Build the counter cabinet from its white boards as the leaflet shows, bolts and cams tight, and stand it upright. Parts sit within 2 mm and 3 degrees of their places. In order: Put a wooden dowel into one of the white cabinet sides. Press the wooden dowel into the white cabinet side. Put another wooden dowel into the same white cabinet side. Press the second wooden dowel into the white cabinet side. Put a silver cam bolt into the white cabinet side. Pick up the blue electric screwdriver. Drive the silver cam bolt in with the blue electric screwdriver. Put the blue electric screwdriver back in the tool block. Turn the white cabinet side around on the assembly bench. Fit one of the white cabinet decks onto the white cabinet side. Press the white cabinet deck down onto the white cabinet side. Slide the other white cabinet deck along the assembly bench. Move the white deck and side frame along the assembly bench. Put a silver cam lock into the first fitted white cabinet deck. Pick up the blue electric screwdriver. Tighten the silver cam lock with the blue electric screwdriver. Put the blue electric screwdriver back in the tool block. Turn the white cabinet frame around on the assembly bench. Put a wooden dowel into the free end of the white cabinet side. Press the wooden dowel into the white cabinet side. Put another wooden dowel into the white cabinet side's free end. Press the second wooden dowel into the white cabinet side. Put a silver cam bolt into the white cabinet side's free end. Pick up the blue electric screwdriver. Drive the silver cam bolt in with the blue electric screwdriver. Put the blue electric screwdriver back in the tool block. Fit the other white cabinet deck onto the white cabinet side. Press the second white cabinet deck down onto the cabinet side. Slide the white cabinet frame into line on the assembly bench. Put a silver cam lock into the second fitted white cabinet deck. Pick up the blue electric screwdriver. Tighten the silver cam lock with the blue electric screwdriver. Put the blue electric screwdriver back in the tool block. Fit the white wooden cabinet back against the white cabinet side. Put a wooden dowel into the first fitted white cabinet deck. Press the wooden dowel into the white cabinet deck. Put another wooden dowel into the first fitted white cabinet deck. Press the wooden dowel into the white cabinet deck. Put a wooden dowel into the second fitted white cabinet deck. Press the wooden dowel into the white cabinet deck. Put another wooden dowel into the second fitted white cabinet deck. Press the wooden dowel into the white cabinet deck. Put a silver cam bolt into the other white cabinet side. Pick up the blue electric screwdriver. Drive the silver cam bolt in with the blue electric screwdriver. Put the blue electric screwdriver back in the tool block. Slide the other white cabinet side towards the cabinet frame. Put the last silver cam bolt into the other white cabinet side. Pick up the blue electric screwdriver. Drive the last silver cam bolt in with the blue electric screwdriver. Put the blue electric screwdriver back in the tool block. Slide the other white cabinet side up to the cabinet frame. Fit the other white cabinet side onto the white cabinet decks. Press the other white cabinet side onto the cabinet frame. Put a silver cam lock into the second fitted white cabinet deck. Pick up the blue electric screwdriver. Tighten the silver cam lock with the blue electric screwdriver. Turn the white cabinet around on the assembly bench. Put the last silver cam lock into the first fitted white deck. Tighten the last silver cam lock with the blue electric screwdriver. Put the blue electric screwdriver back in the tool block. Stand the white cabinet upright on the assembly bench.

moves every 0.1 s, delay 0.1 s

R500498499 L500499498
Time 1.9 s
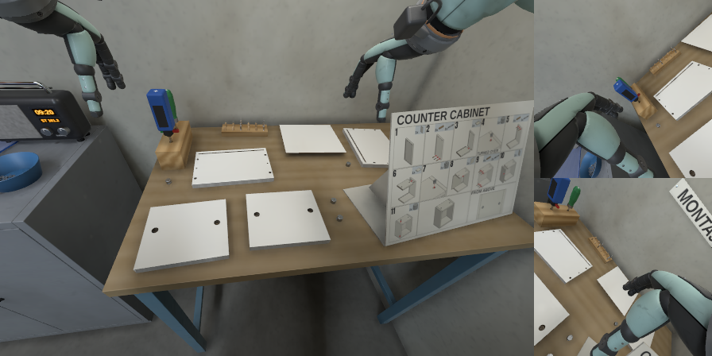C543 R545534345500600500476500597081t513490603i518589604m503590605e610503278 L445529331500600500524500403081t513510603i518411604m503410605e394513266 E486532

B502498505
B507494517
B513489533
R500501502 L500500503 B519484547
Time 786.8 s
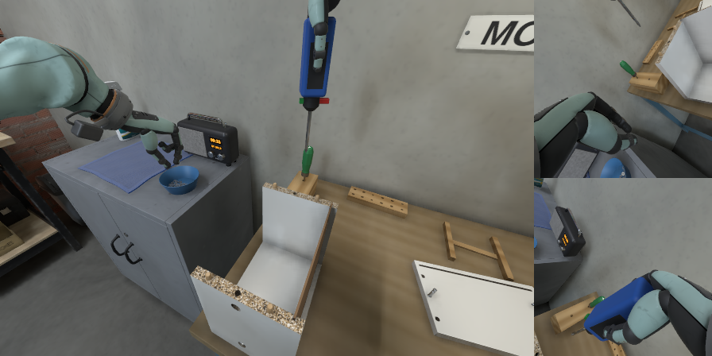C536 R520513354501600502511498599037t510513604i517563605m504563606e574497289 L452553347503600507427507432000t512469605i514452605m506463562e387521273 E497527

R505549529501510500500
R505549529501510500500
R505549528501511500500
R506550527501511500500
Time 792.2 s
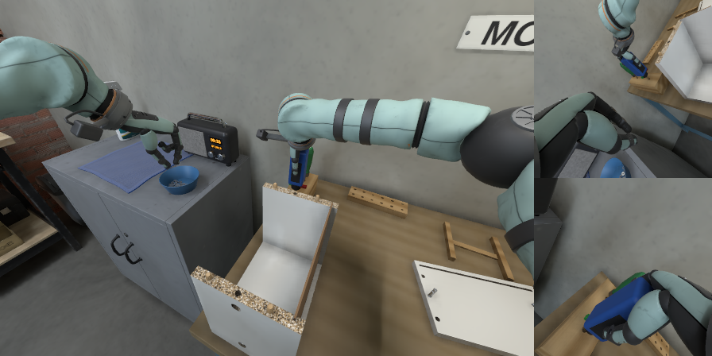C536 R523575378500600503541497591040t510512604i518564605m503565607e571524306 L452553347503600507427507432000t512469605i514452605m506463562e387521273 E497527

Rt500498500i500503500m500502500
Rt500495500i500506500m500507499
Rt501490500i500511500m500511499
Rt502492500m500510499
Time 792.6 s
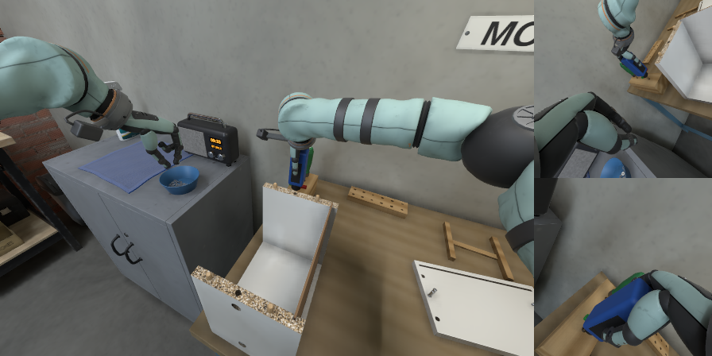C536 R523575378500600504541497591048t510509604i518569605m503569606e571523306 L452553347503600507427507432000t512469605i514452605m506463562e387521273 E497527

hold
hold
hold
Rt501500500
hold
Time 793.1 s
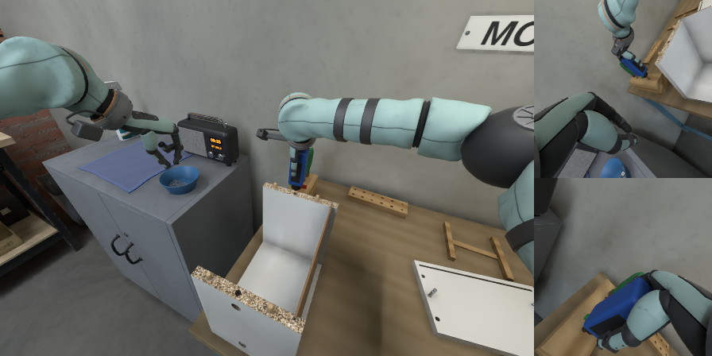C536 R523575378500600503541497591062t512502604i518577605m503577605e571523306 L452553347503600507427507432000t512469605i514452605m506463562e387521273 E497527

R501496499
R501486499
R501475499
R500469498
R500468498
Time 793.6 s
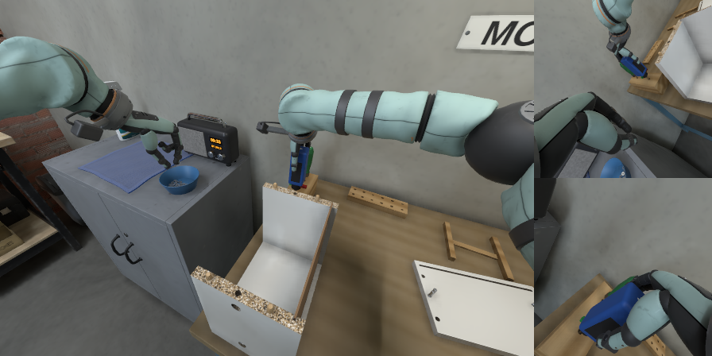C536 R523568378500600504541497591062t513502604i518577605m503577605e570520305 L452553347503600507427507432000t512469605i514452605m506463562e387521273 E497527

R501469498e494487495
R501472499
R501482499
hold
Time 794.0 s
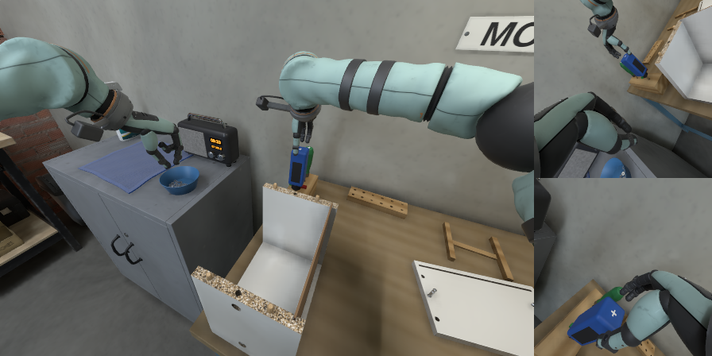C536 R523556378500600504541497591062t513502604i518577605m503577605e568515303 L452553347503600507427507432000t512469605i514452605m506463562e387521273 E497527

R501498499
hold
R501498498
R501495497 L501495498
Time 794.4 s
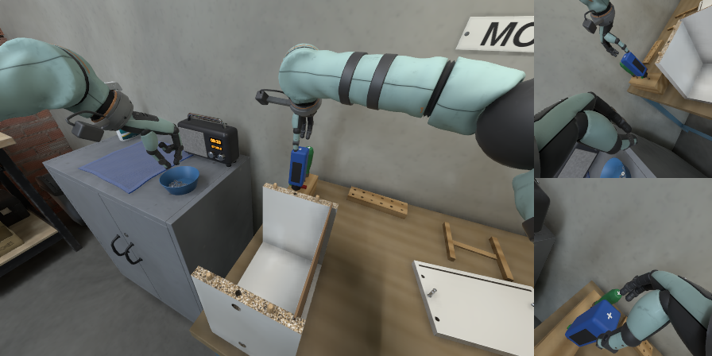C536 R523555378500600503541497591062t513502604i518577605m503577605e568515303 L452553347503600507427507432000t512469605i514452605m506463562e387521273 E497527

R501489497e498498500 L501489497e501500503
R501482498e497493499 L501483497e501496503
R501478498501500501500e495488498 L501478498501500500500e503489502
R501476497e494488498 L501475498e504488502
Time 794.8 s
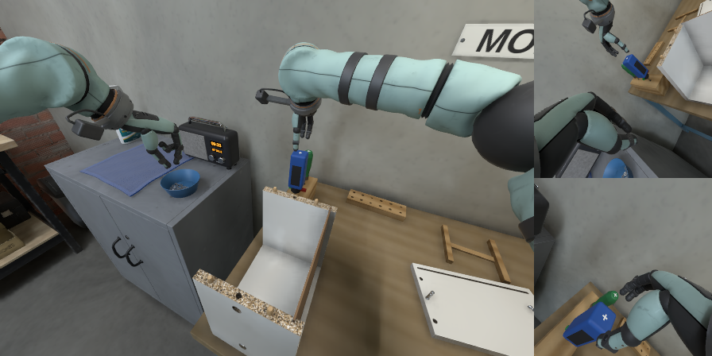C535 R522554380500600504541497591062t513502604i518577605m503577605e568516304 L452553349503600507427507432000t512469605i514452605m506463562e387523275 E497527

R501477497e493490499 L501477498e504490503
R501480499e493489499 L501480499e504488502
R501484500e494490499 L501483500e504488502
R501483499e494489499 L501483499e504487501
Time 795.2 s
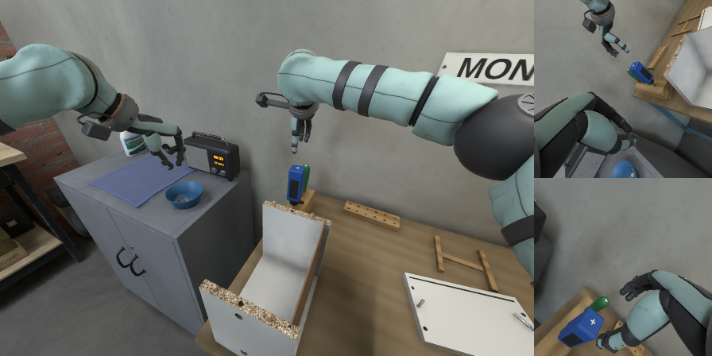C533 R522553384499600504541497591062t513502604i518577605m503577605e566518307 L452551353503600507427507432000t512469605i514452605m506463562e388526280 E497527

R501484498e494489499 L500484499e503488501
R501484498e494490499 L501484499e503488501
R501482499e494489499 L501482499e504487502
R501480499e493487499 L501479499e504485501
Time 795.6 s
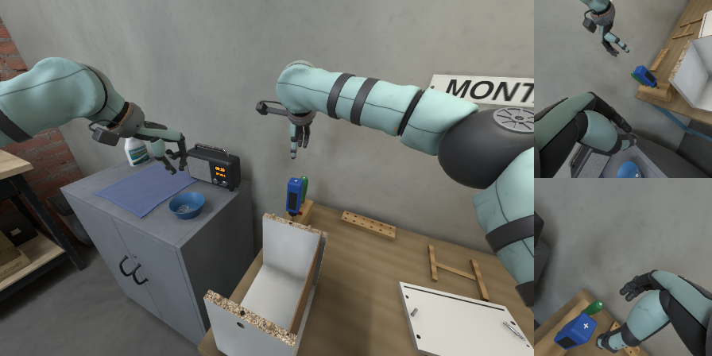C531 R522554388499600504541497591062t513502604i518577605m503577605e564521310 L452552356503600507427507432000t512469605i514452605m506463562e389528283 E497527

R501480499e493486498 L501480499e504484501
R501484498e494489499 L501483498e503487501
R501485498e495490500 L501485499e503489502
R501482499e494488499 L501482500e504487502
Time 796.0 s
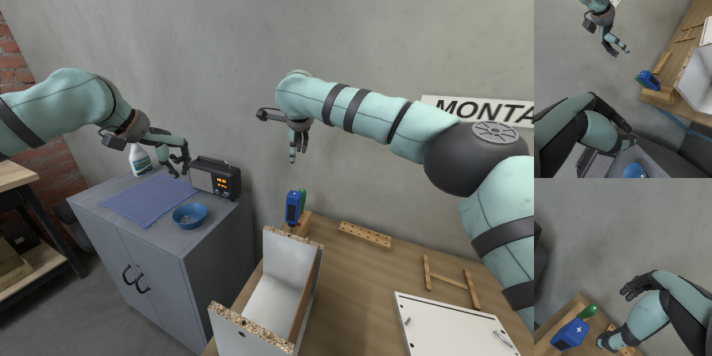C530 R522555391499600504541497591062t513502604i518577605m503577605e562523312 L451553360503600507427507432000t512469605i514452605m506463562e390530286 E497527

R501482499500500500500e493488499 L501482499e503486502
R501484499e494489500 L501484498e503488502
R501481499e494486499 L501480499e504485502
R501480498e494486499 L501480499e504484502
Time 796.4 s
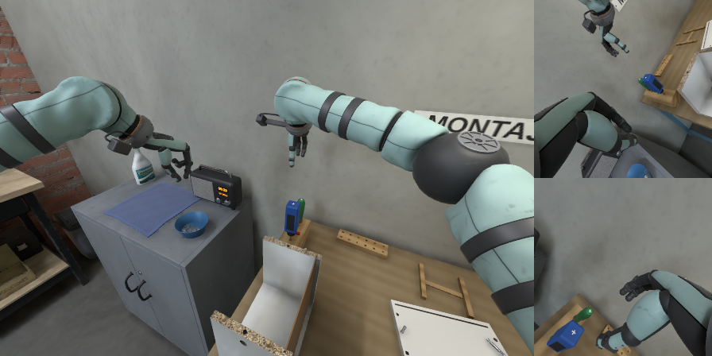C529 R521557394499600504541497591062t513502604i518577605m503577605e560525314 L451554362503600507427507432000t512469605i514452605m506463562e390532288 E497527

R501483498e495489500 L501483499e503487502
R502482499e494489500 L501481499e503486503
R501483499e494489500 L501482499e503487503
R501485499e495491501 L501485499499500500500e503489503
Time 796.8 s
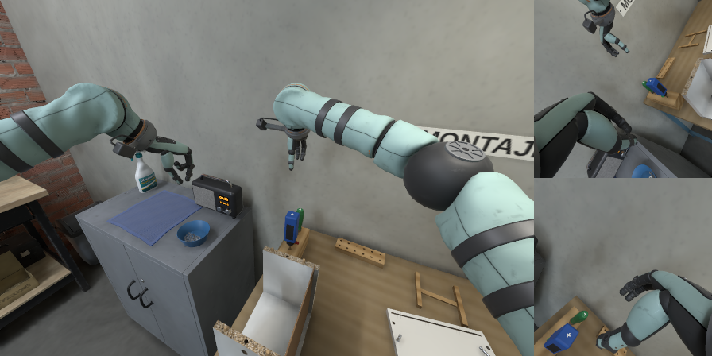C528 R521557396499600504541497591062t513502604i518577605m503577605e559528315 L451555364503600507427507432000t512469605i514452605m506463562e391534290 E497527

R502485499e496490501 L501484499e503488503
R501487498500500500500e496491501 L501486499e502490503
R501492498e497496502 L501492499e501495503
R501496498e497501502 Le501499504
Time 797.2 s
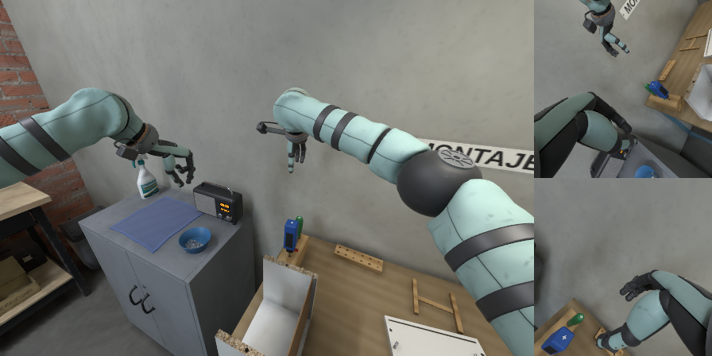C527 R521559397499600504541497591062t513502604i518577605m503577605e558532317 L451557366503600506427507432000t512469605i514452605m506463562e391537292 E497527

hold
hold
hold
hold
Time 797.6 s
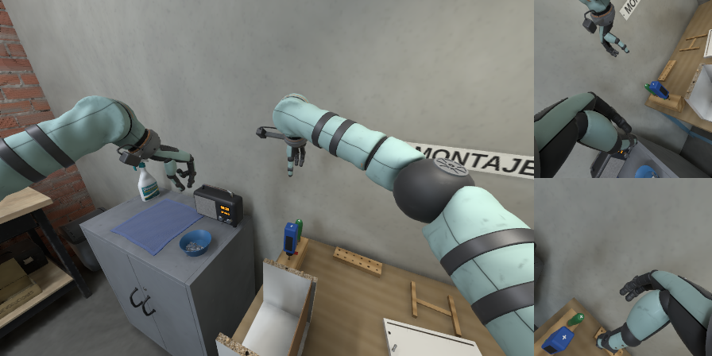C527 R521560398499600504541497591062t513502604i518577605m503577605e559534317 L451558366503600506427507432000t512469605i514452605m506463562e391539292 E497527

B500501502
B497504510
B493509523
B488515537
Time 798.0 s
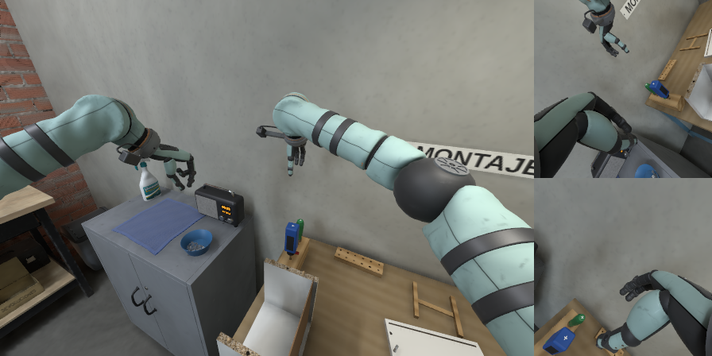C527 R521561397499600503541497591062t513502604i518577605m503577605e556533316 L451558366503600506427506432000t512469605i514452605m506463562e388539289 E497527

B484520550
L493497494 B481524560
B478527567
B477528571
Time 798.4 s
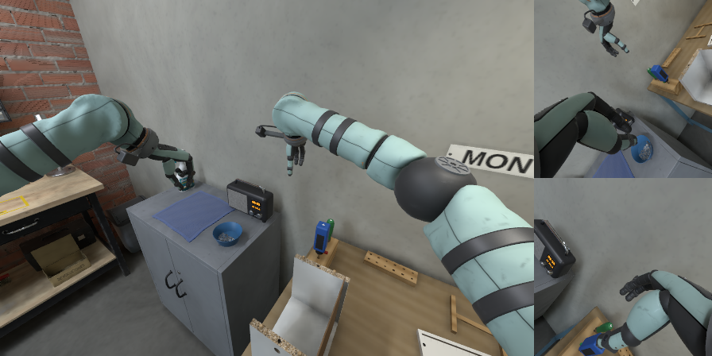C527 R521560397499600504541497591062t513502604i518577605m503577605e555533316 L450558365503600506427507432000t512469605i514452605m506463562e387539286 E497527

B477528572
B477527570
B479525564
B483522555
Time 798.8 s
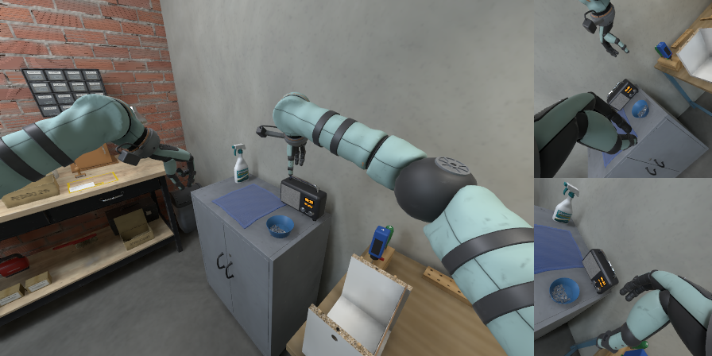C527 R522560397500600504541497591062t513502604i518577605m503577605e557533317 L451558366503600506427507432000t512469605i514452605m506463562e390539288 E497527

R504499499 B486518544
B490513532
B495507517
hold
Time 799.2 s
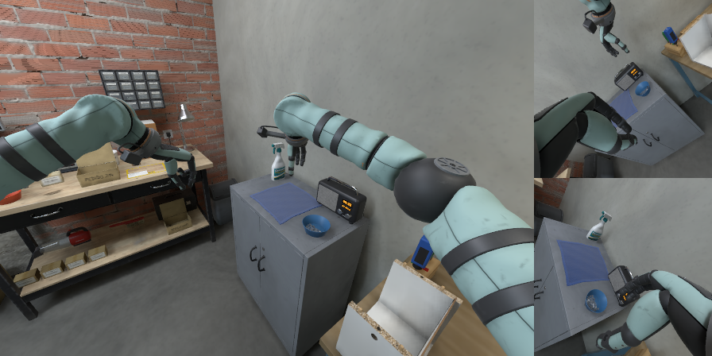C527 R522560398500600504541496591062t513502604i518577605m503577605e560534318 L452558367504600507427507432000t512469605i514452605m506463562e393539293 E497527

hold
hold
hold
hold
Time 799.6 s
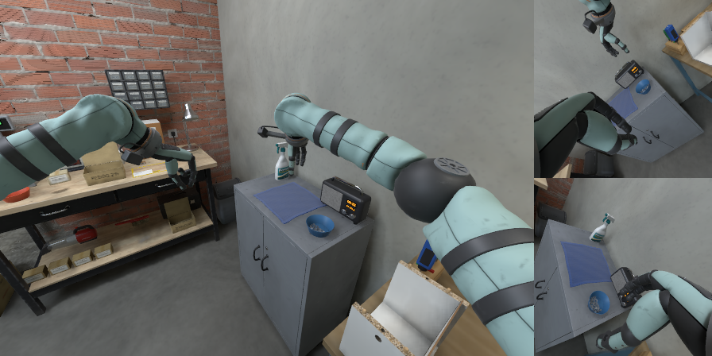C527 R522561398499600503541497591062t513502604i518577605m503577605e558534316 L451558366503600506427506432000t512469605i514452605m506463562e390539291 E497527

hold
hold
hold
hold
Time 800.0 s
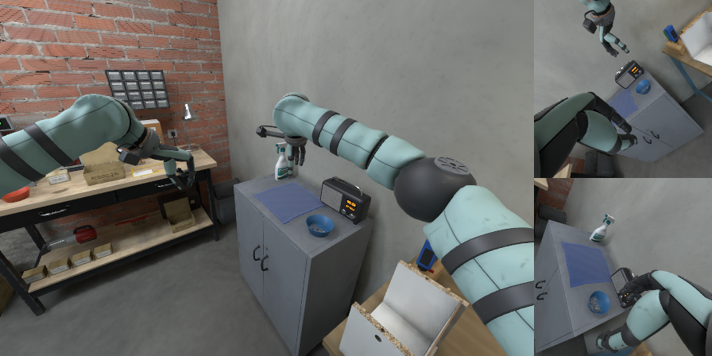C527 R521560398500600504541497591062t513502604i518577605m503577605e559534318 L451558366503600507427507432000t512469605i514452605m506463562e392539292 E497527

hold
E492501
E472503
E441507
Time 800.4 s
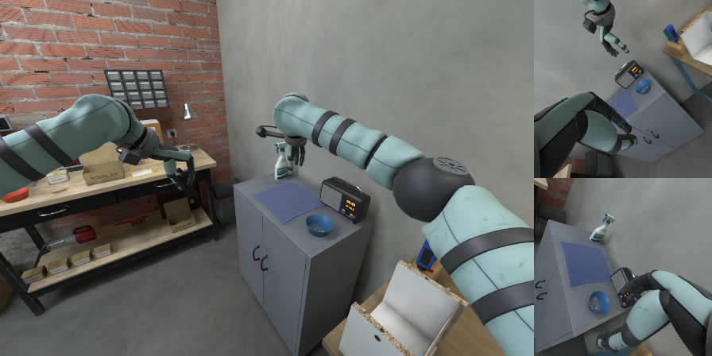C527 R518560398499600504540497592062t513502604i518577605m503577605e557533318 L449558365503600506428507430000t512469605i514452605m506463562e390539290 E496527

E408512
E380516
E361518
E354518
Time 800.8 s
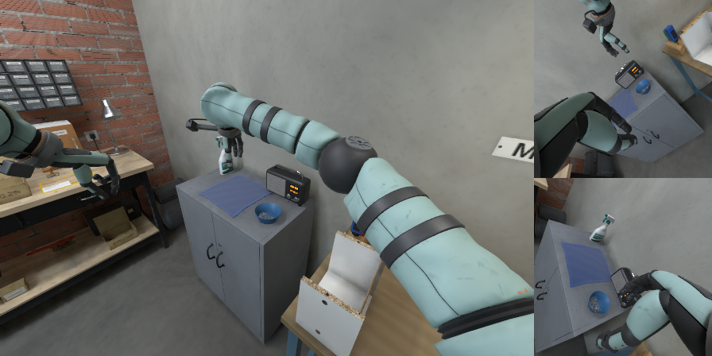C530 R452559392498600503501497600062t513502604i518577605m503577605e519533334 L400557335500600507462507408000t512469605i514452605m506463562e376538243 E473530

E360518
E377516
E405512
E441507
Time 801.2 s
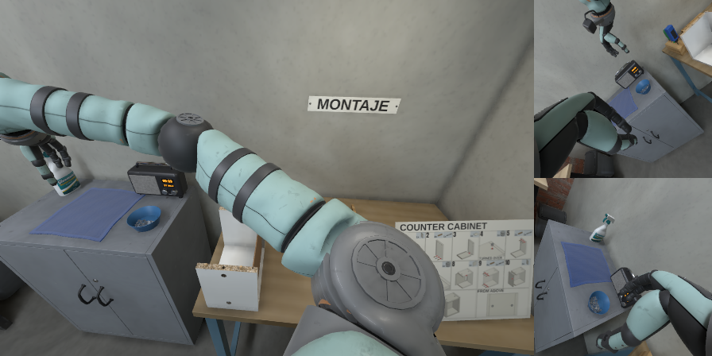C534 R371558339497600501445497583062t513502604i518577605m503577605e459531328 L360556262496600506519507402000t512469605i514452605m506463562e391536173 E439534

hold
hold
hold
hold
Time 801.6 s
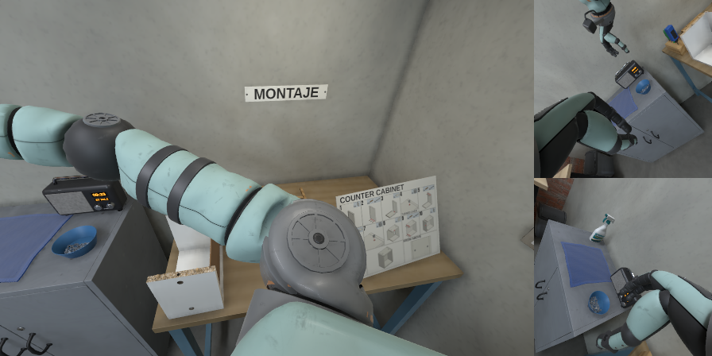C535 R357558319496600501433497574062t513502604i518577605m503577605e445531321 L357555242495600505534507406000t512469605i514452605m506463562e401536158 E430535

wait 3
Rt500499500i499501500m500497499
Rt500496500i498505500m500482494
Rt500491500i496509500m501468480
Rt500489499i496511499m502465468
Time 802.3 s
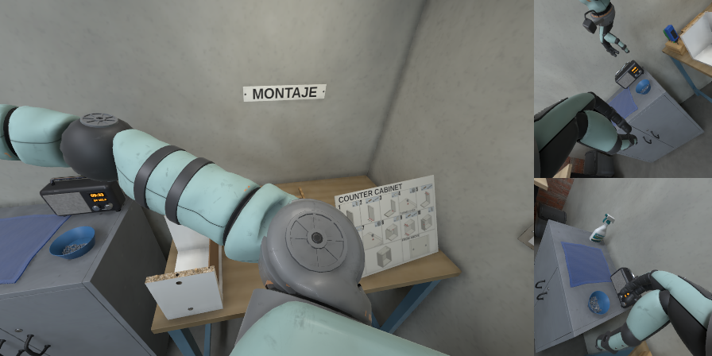C535 R357558319496600501433497574060t513498605i516582605m504560599e445531321 L357555242495600505534507406000t512469605i514452605m506463562e401536157 E430535

Rm502476466
Ri498503499m501490478
hold
Rm500499495
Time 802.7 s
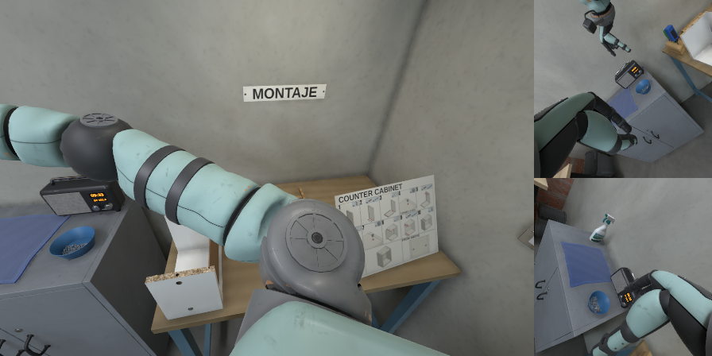C535 R357558319496600501433497574060t513490603i513589604m505537566e445531321 L358555242495600505534507406000t512469605i514452605m506463562e401536157 E430535

Rt500501500i500498500m500500496
R508499503499503499500t500506501i500493501
R515499507497507498500t500509499i500489496
R527503515496509498500t500512494i500486489
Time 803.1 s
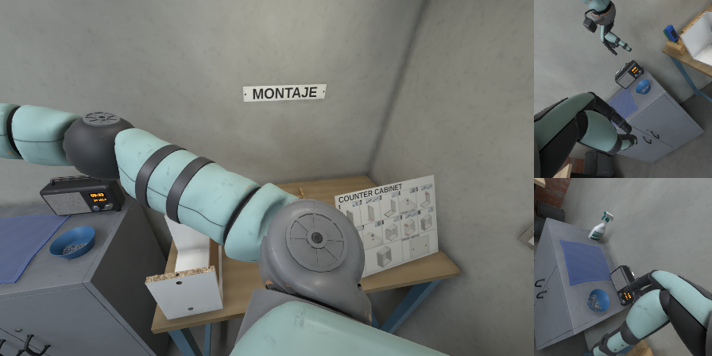C535 R359558320498600499437499577052t513495604i513581605m505537563e446531323 L358555242495600506534507406000t512469605i514452605m506463562e402536158 E430535

R540510522496510497500t500513488i500487487
R549515526497510497500t500511487i500490490
R551517527497510497500t501511491i501490496
R552518527497509496500t501511496i501490499
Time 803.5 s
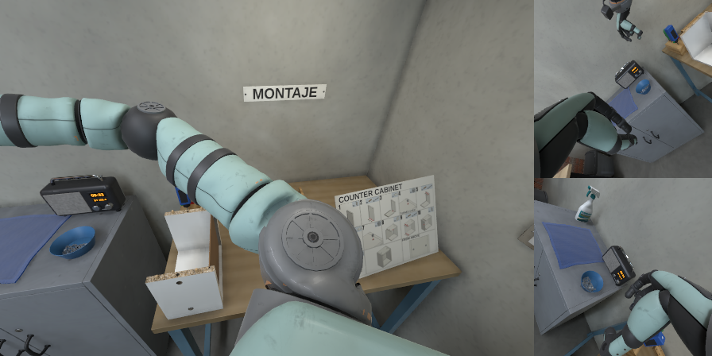C535 R378564330500600495449505586029t513510592i513566592m505537563e459532341 L358555241495600505534507406000t512469605i514452605m506463562e401536157 E430535

R551520527497509496500t501510499i501489500
R550520526498509497500t501511500i501495500
R550520525498508497500t500507500i500497500
R550521525498508497500t499498499i500498499m500500499
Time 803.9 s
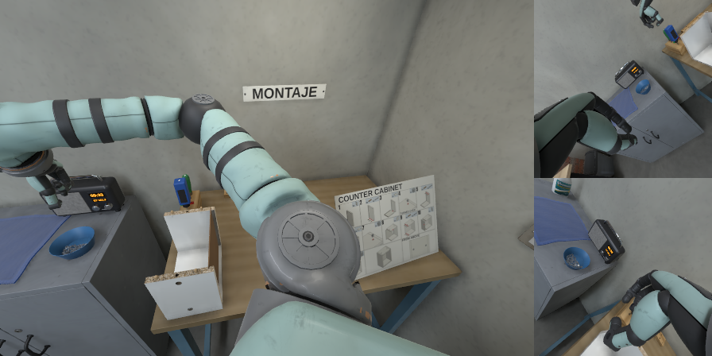C535 R399573341503600491460509591013t514522591i514557592m505537563e476532355 L357555242495600505534507406000t512469605i514452605m506463562e401536157 E430535

R550521525498508497500t499493500i500499500m500499500
R551521526499508497500t500499500i500498500
R551522526499508497500
R550522525499509497500t501504500
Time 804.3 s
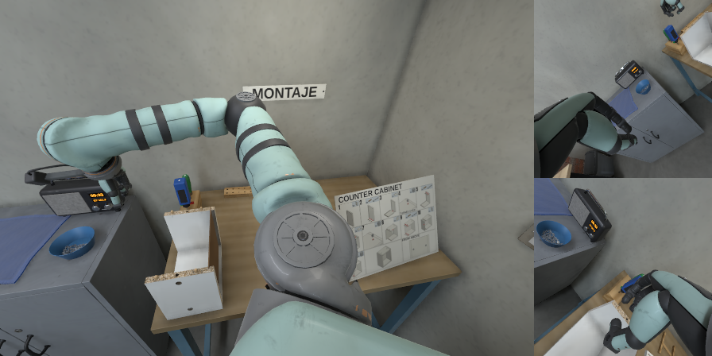C535 R421583352505599489472512595014t513520591i514555592m505536562e495534363 L357555242495600505534507406000t512469605i514452605m506463562e401536157 E430535

R549522524500508497500t501504500m500501500
R549522524500508497500t501504498i501495498m500501499
R549522525500508498500t500500499i500499500m500501500
R549522524500508498500t500501499i500498499
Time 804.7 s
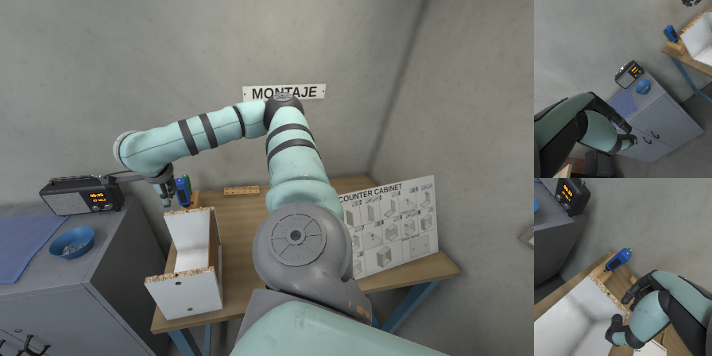C535 R442594363506599488484513598008t514524590i515553591m505537562e515534365 L357555242495600505534507406000t512469605i514452605m506463562e401536157 E430535

R549522524500508498500t500500501i500502501
R548522524501508498500
R548522524501508498500
R548523524501508499500
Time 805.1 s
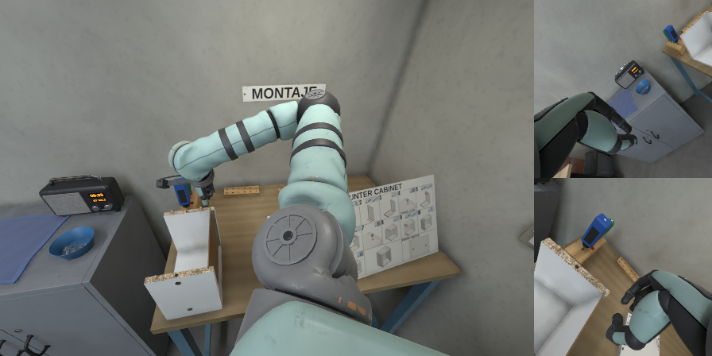C535 R463604374507599488497513599009t514524591i515554592m505537562e531531362 L357555242495600505534507406000t512469605i514452605m506463562e401536157 E430535

R548523523501508499500
R548523523501509499500
R548523523501509499500
R548523524502508499500
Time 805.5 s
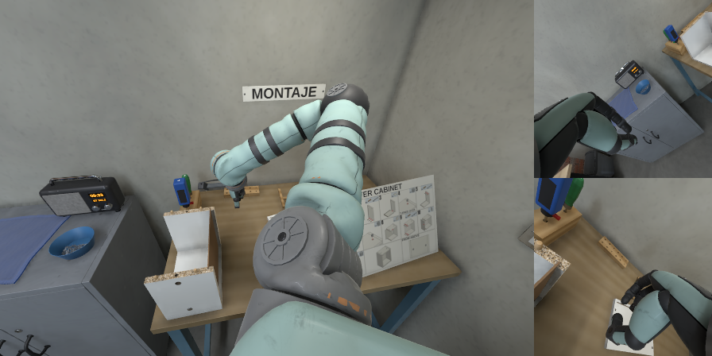C535 R484615385506599488510512599009t514524591i515554592m505537562e541527357 L357555242495600505534507406000t512469605i514452605m506463562e401536158 E430535

R548523524502508499500
R548523523502509499500
R548523523502509499500
R548524523502509499500
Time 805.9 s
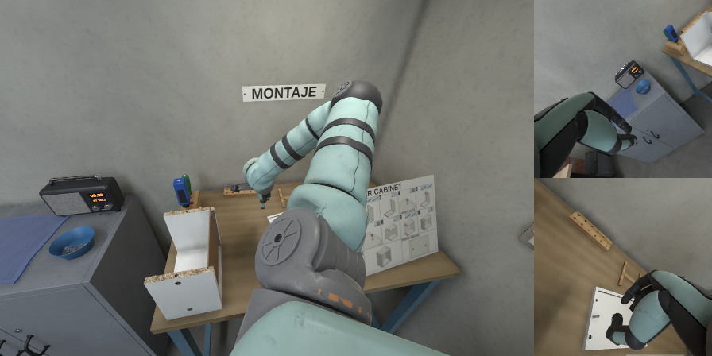C535 R505626396506599489523509597009t514524591i515554592m505537562e543526356 L357555242495600505534507406000t512469605i514452605m506463562e400536158 E430535

R547524522502509500500
R547524522503510500500
R547524523503510500500
R547525523503510500500
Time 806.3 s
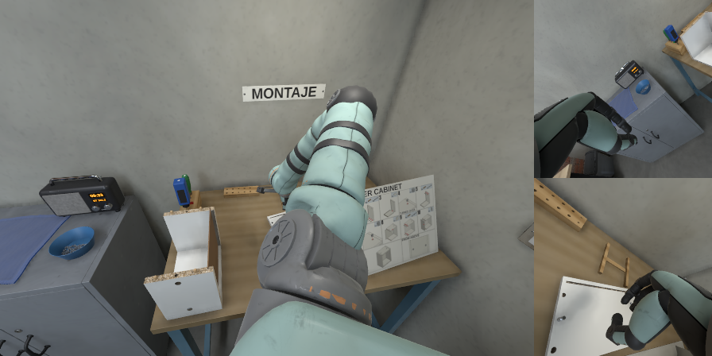C535 R525638406505600491536506593009t514524591i515554592m505537562e541530358 L357555242495600505534507406000t512469605i514452605m506463562e400536158 E430535

R547525522503510500500
R547526522503511500500
R546526522504512501500
R545526521504513501500e486536510
